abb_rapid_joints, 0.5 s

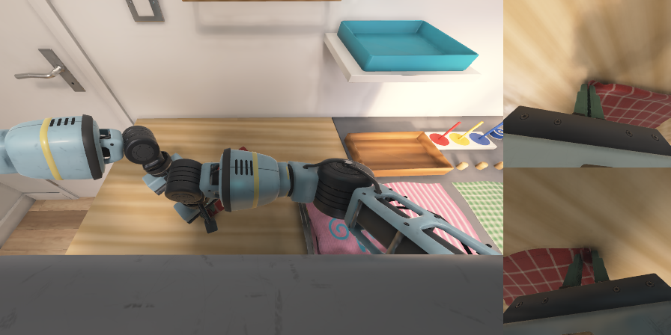R joints 86 -8 -88 86 57 -93 47, 374 132 14, 9 0 -100, -70 71 -6, 19. L joints 112 49 -114 108 92 -58 -79, 437 213 20, -8 -21 -98, 72 -69 9, 2. Torso joints 434. Base. Head 0 55. Camera 171 0 533, 57 0 -82, 0 -100 0
T_ROB_R: MoveAbsJ [86.0,-7.9,-88.4,85.8,57.3,-93.3,47.4], vmax, fine, tool0;
T_ROB_R: g_MoveTo 19.1;
T_ROB_L: MoveAbsJ [112.3,49.4,-114.3,108.3,92.1,-58.4,-78.5], vmax, fine, tool0;
T_ROB_L: g_MoveTo 2.3;
Set_torso [433.6];
Set_base [0.0,0.0,0.0];
Set_head [0.0,54.9];

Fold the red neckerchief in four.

T_ROB_R: MoveAbsJ [87.3,-7.8,-89.7,85.4,58.0,-93.0,47.4], vmax, fine, tool0;
T_ROB_R: g_MoveTo 9.1;
T_ROB_L: MoveAbsJ [112.5,49.4,-114.2,108.4,92.1,-58.5,-78.6], vmax, fine, tool0;
T_ROB_L: g_MoveTo 0.0;
Set_torso [432.6];
Set_base [-0.1,0.1,0.0];
